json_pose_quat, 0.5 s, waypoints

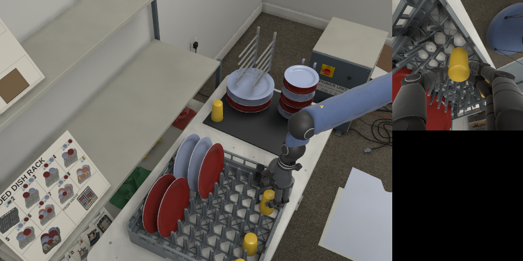R 617 -205 899, 8 19 -98, -93 36 -1, 38, tips 0 -30 177, 15 33 178, -15 29 178. Base. Camera 168 545 2219, 50 -43 -75, -67 -74 -1
{"arm": {"position": [0.617, -0.205, 0.899], "rotation": [0.087, -0.562, 0.821, 0.056], "gripper": 0.038, "thumb": [0.000, -0.030, 0.177], "index": [0.015, 0.033, 0.178], "middle": [-0.015, 0.029, 0.178]}, "base": [0.000, 0.000, 0.000]}

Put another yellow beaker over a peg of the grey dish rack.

{"arm": {"position": [0.617, -0.205, 0.863], "rotation": [0.084, -0.564, 0.819, 0.056], "gripper": 0.023, "thumb": [0.000, -0.018, 0.173], "index": [0.015, 0.023, 0.176], "middle": [-0.015, 0.021, 0.176]}}
